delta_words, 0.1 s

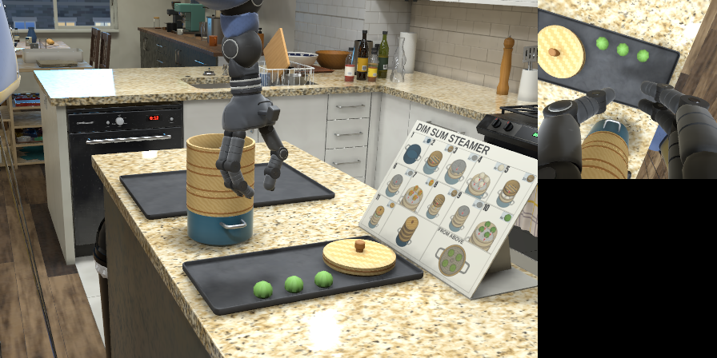R -13 381 1215, 13 99 -9, -80 5 -59, 37, tips 0 -30 176, 15 29 178, -15 29 178. Base. Camera 583, 1 29 96, 100 -3 0

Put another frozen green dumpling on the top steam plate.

R right 10 down 35 near 43 tipaway 3 cw 7 tipleft 2 open 1t500500500i500500500m500500500 B500500500
